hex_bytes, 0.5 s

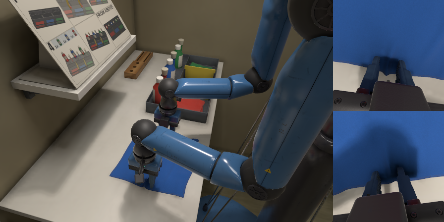R 21 690 726, 0 100 0, -95 0 30, 33. L -48 690 498, 0 100 0, 96 0 -29, 33. Base. Camera 704, 2 62 79, 100 -3 0

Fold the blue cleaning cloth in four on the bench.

7FE8047FF809811801B6A8077F98007FA7F4803B5D800800800
